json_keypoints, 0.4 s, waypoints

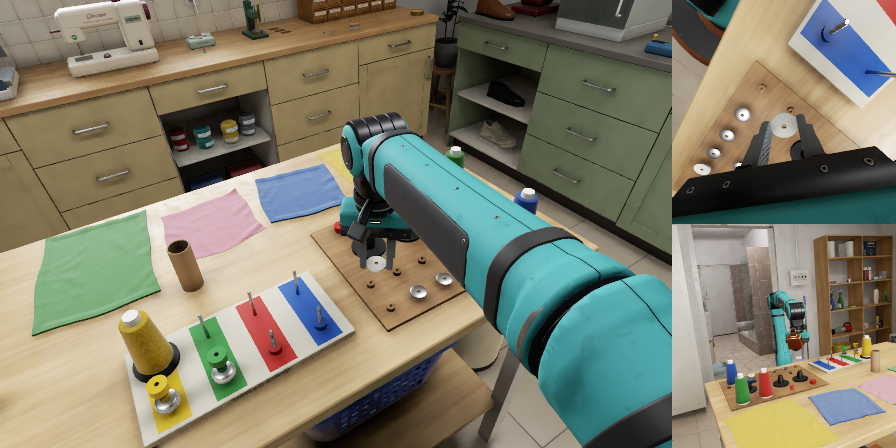R 398 -180 82, 0 -1 -100, 80 60 -1, 35. Camera 68 211 579, 58 -53 -63, -71 -71 -6
{"arm": {"points": [398.5, -178.3, 202.4, 376.5, -196.1, 82.6, 420.4, -163.5, 82.2]}}

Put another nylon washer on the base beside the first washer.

{"arm": {"points": [424.9, -9.7, 220.4, 407.0, -23.7, 100.4, 442.6, 4.0, 100.4]}}
